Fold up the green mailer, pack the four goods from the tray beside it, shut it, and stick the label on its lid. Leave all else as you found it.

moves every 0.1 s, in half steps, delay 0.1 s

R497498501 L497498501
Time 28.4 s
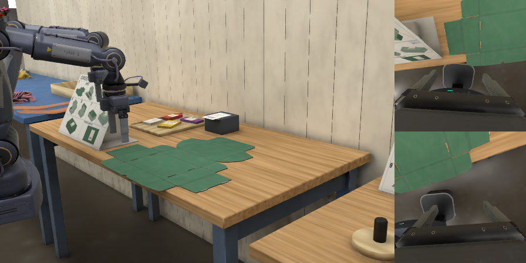C515 R442584560500600500546500411110e370506534 L413575648500600500546500411110e336508662

R497494501 L498494499
R497484501e502486501 L498486499e500486500
R498470499e502470501 L496472499e500470500
R498458499e500458500 L496458501e500460500
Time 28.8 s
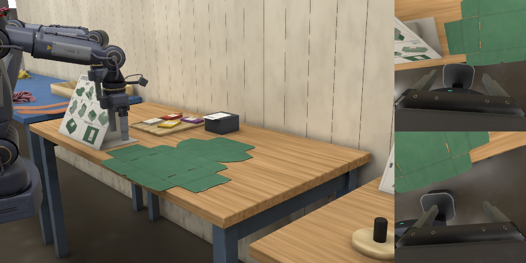C515 R442581560500600500546500411110e370504534 L413572648500600500546500411110e336505662

R497450501e500458500 L497448501e500458500
R497448501e498458499 L497446501e500460500
R498450499e500458500 L498452499e500458500
R497456501e500458500 L498458499e502458501
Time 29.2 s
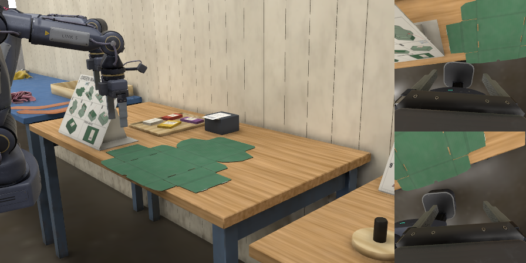C515 R442570560500600500546500411110e370494534 L413561648500600500546500411110e336496662

R497458501e502458501 L497458501e502458501
R497458501e502458501 L497458501e500458500
R498458499e502458501 L497460501e500458500
R498458499e500458500 L497458501e500458500
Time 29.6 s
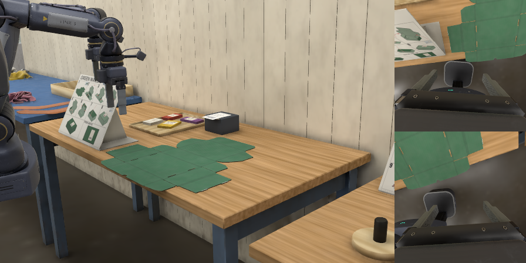C515 R442561560500600500546500411110e370485534 L413553648500600500546500411110e336487662

R497454501e500458500 L497454501e500458500
R496458501e500458500 L498458499e500460500
R496458499e500458500 L498460499e502460501
R498464499e502458501 L497464501e502458501
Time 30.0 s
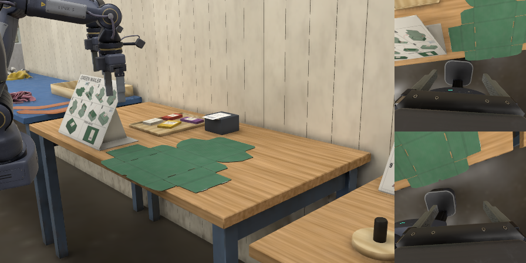C515 R442552560500600500546500411110e370476534 L413544648500600500546500411110e336478662

R497474501e504464501 L496476501e502464501
L496490501
hold
hold
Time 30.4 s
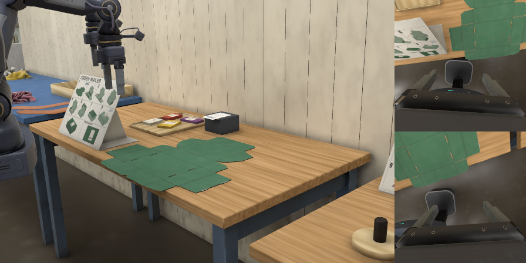C515 R442549560499600500546500411110e371472534 L412541648500600500546500411110e336473662

hold
L498496499
hold
B502495501
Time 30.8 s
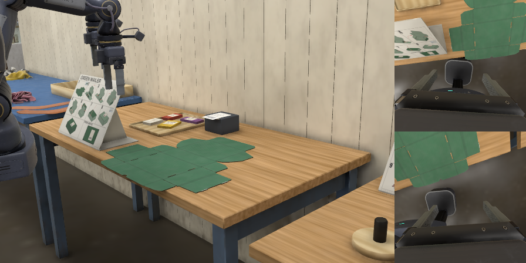C515 R442549560500600500546500411110e371472534 L413541648500600500546500411110e336473662

B505488504
B508478507
B511469509
B514462511
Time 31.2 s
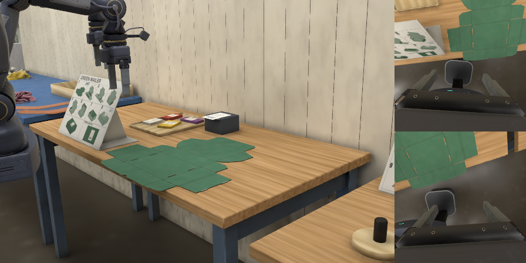C515 R449549557500600500548500412110e378472529 L418541645500600500548500412110e341473656

B517455514
B520448516
B522443517
B524439519
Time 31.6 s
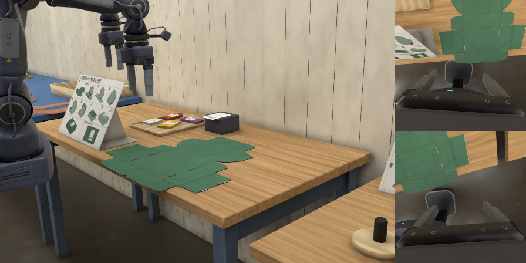C515 R468549547500600500552500414110e399472517 L433540634500600500552500414110e356473642

B524437519
B525436519
B526434520
B525435520
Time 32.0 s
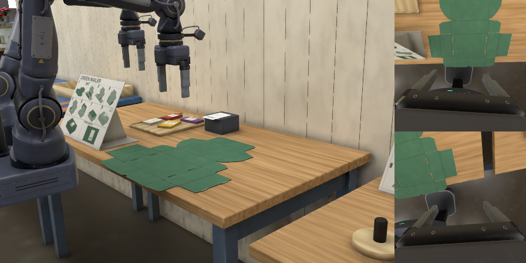C515 R493549537500600500556500417110e425472503 L453540621500600500556500417110e375473625

B524437519
B522442518
B521446517
B518451515
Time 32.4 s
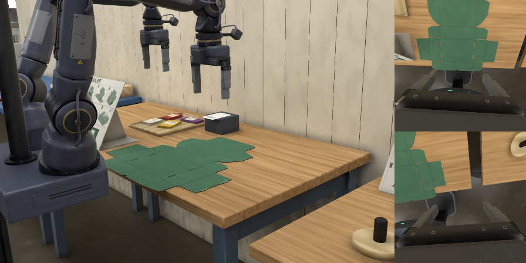C515 R517549529500600500561500421110e451472491 L472540611500600500561500421110e394473610

B515459512
B513467510
B510474508
B506483505
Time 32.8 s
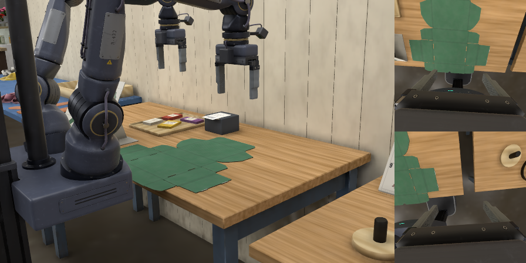C515 R531549525499600500563500423110e466472484 L484541605500600500563500423110e406473602

hold
hold
hold
hold
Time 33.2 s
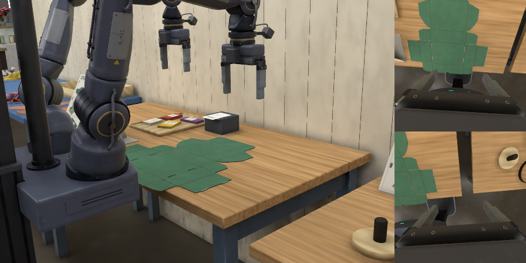C515 R532549524500600500564500423110e468472484 L485540605500600500564500423110e407473601

hold
hold
hold
R477528533502500501460 L483532515498500499460
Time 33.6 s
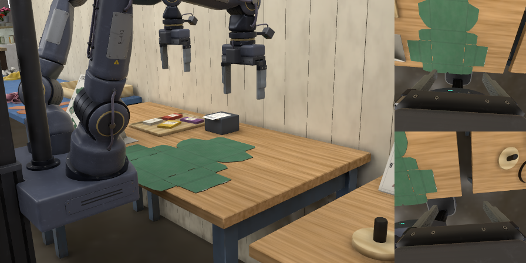C515 R533549524500600500564500423110e468472484 L485540604500600500564500423110e407473601

R457556564502500501460 L467564532499500497460
R446570579501500503460 L460580540499500497460
R449566576 L461574536497500497500
R449568574504500501460 L461576536497500497460
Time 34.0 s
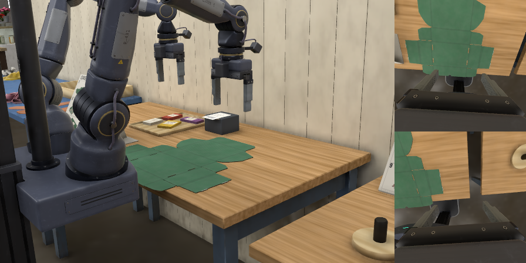C515 R523563539498600501563502423093e473472488 L478556611501600498564498423090e403473605

R449568576504500501460 L461578538499500497460
R449566574504498501460 L461576536499500497460
R449568574504498501460 L462576534498500499460
R449566576504500501470 L461576536498500499473
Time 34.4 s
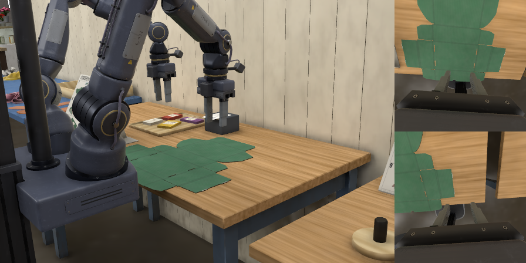C515 R513578555497600503564504423035e480474498 L471573619503600497564496423032e402474610

R449568576504500501500 L461576536497500497500
R449568576503500503500 L461576536
R449568574503500503500 L464576535499500497500
R449568574504500501500 L463578537499500497500
